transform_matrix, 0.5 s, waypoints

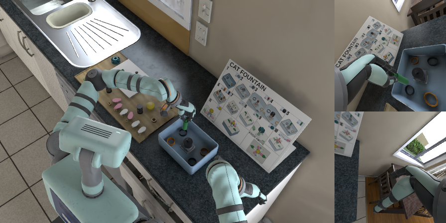R 365 -362 284, 0 0 -100, 64 -77 0, 81, tips 13 -10 103, 18 89 104, 3 90 105. L 532 26 164, -3 -1 -100, -73 68 1, 4, tips 13 -30 104, 20 -47 106, 5 -45 104. Base. Camera -83 -455 1269, 43 41 -80, 69 -72 0
right matrix: 0.766 0.642 0.001 0.365 0.642 -0.766 0.004 -0.362 0.003 -0.003 -1.000 0.284; gripper: 0.081; thumb: 0.013 -0.010 0.103; index: 0.018 0.089 0.104; middle: 0.003 0.090 0.105
left matrix: -0.682 -0.731 -0.025 0.532 -0.731 0.682 -0.005 0.026 0.021 0.015 -1.000 0.164; gripper: 0.004; thumb: 0.013 -0.030 0.104; index: 0.020 -0.047 0.106; middle: 0.005 -0.045 0.104
base: 0.000 0.000 0.000

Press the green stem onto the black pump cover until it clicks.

right matrix: 0.766 0.643 0.001 0.365 0.643 -0.766 0.004 -0.363 0.003 -0.002 -1.000 0.284
left matrix: -0.570 -0.821 -0.035 0.508 -0.820 0.571 -0.027 -0.013 0.043 0.014 -0.999 0.149; gripper: 0.000; thumb: 0.015 -0.041 0.100; index: 0.018 -0.038 0.103; middle: 0.005 -0.043 0.103
